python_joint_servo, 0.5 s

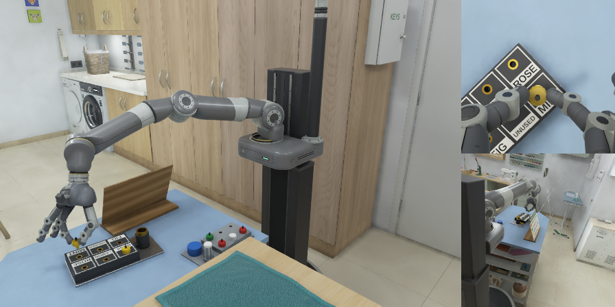R joints 19 73 34 39 -40 69 33, 890 -56 112, 27 20 -94, 58 -81 0, 20, tips 0 -23 176, 30 100 174, 0 20 178, -30 100 175. Torso joints 781. Base. Camera 1181 979 737, -64 -69 -34, -73 68 -1
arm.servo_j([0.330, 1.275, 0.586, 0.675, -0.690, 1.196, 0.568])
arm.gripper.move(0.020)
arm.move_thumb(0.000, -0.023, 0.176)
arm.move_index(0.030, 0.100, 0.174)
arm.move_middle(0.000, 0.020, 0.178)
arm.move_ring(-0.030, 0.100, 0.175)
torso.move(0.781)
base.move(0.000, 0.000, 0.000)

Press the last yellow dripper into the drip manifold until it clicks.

arm.servo_j([0.333, 1.303, 0.581, 0.684, -0.681, 1.147, 0.580])
arm.gripper.move(0.005)
arm.move_thumb(0.000, -0.014, 0.172)
arm.move_index(0.030, 0.100, 0.175)
arm.move_middle(0.000, 0.005, 0.172)
arm.move_ring(-0.030, 0.099, 0.175)
